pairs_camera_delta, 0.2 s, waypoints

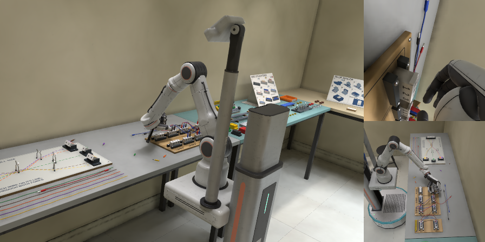R -81 39 2173, 69 25 68, -61 -31 73, 7, tips 25 46 155, 25 87 157, 9 62 105, -14 57 94, -30 55 85. Base. Camera 785, 12 -94 -31

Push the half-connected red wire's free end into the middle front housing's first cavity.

position x=-23 y=-22 z=-9 rotation rx=-4.1 ry=+0.8 rz=+6.1 grip=+1 thumb thumb_x=+0 thumb_y=+0 thumb_z=+0 index index_x=+0 index_y=+0 index_z=+1 middle middle_x=+0 middle_y=+0 middle_z=+1 ring ring_x=+0 ring_y=+1 ring_z=-1 little little_x=+0 little_y=+0 little_z=+0 | base forward=+0 left=+0 turn_left=+0.0
